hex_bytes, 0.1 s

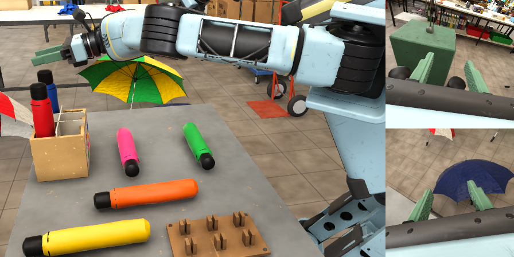R -52 227 1483, -60 64 48, 62 -2 79, 65. L -392 251 965, -95 21 -21, -22 0 98, 58. Base. Camera 548, 0 42 91, 100 -1 0

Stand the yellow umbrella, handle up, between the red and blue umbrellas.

80080080080080080069A7F16F480E80F7197FF796800800800
